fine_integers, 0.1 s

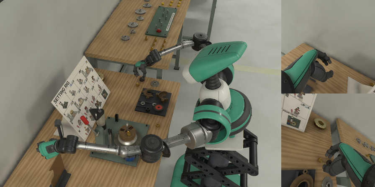R 539 -284 95, -1 0 -100, 91 -42 -1, 28, tips 15 25 124, 24 68 125, 6 69 125, -10 40 66, -21 39 59. L 793 430 200, 41 -65 -64, -77 -62 14, 24, tips 15 -28 124, 24 -66 125, 6 -67 125, -10 -40 66, -22 -39 60. Base. Camera 158 1183 1321, 18 -72 -67, -97 -26 1
53939,-28373,9523,-26409,-16906,165,2836,1531,2513,12369,2367,6813,12492,639,6886,12473,-977,4029,6559,-2111,3869,5940,79313,43035,20036,22658,-10012,9679,2372,1490,-2757,12394,2399,-6578,12534,618,-6679,12549,-975,-3996,6600,-2169,-3943,5961,0,0,0

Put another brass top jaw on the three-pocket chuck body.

55332,-29306,5552,-26963,-16128,51,1112,1582,3348,12210,2317,6385,12394,640,6479,12325,-979,4095,6470,-2092,3919,5849,79304,43014,20105,22646,-10017,9686,2333,1513,-2819,12398,2393,-6528,12536,616,-6683,12546,-978,-3988,6597,-2152,-3952,5963,4,2,0
